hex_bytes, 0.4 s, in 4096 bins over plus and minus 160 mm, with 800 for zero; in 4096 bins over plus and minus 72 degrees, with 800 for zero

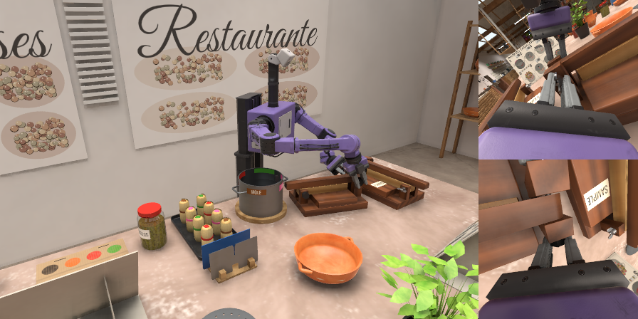R 527 639 1293, 37 93 7, 91 -38 20, 27. L 502 639 1411, 21 0 -98, -71 69 -15, 17. Base. Camera 752, -1 37 93, 100 3 0

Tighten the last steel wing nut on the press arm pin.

800800800800800800FFF80280480380A808D00FFF800800800
